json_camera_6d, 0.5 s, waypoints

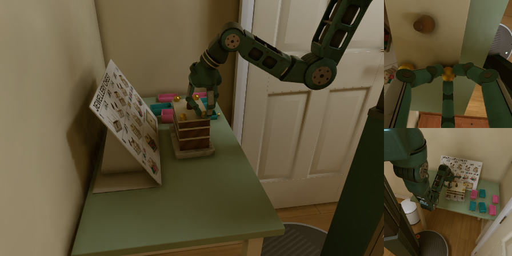R 40 -51 860, 1 87 49, 97 11 -21, 19, tips 0 -17 152, 15 9 152, -16 9 153. Base. Camera 1331, -1 -87 -49
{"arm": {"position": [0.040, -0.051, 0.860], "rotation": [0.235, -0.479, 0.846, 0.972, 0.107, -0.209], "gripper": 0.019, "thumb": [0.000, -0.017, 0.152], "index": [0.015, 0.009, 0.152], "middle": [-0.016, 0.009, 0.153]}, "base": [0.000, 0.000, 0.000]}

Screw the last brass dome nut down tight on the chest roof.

{"arm": {"position": [0.040, -0.051, 0.860], "rotation": [0.740, -0.336, 0.582, 0.672, 0.352, -0.652], "gripper": 0.002, "thumb": [0.000, -0.007, 0.147], "index": [0.004, 0.002, 0.146], "middle": [-0.003, 0.001, 0.145]}, "base": [0.000, 0.000, -0.001]}
